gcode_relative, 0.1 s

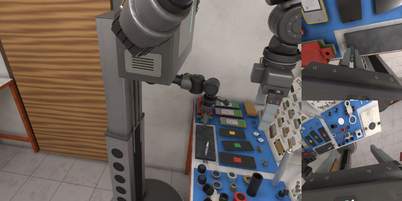R 380 -240 481, 0 0 -100, 0 -100 0, 110. L 240 257 65, 0 0 -100, -24 -97 0, 11. Base. Camera 267 -738 775, -28 80 -53, 94 34 1

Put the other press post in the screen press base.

T2 G91 G1 X0.0 Y0.0 Z0.0 A0.0 B0.0 C-11.8 S0.0
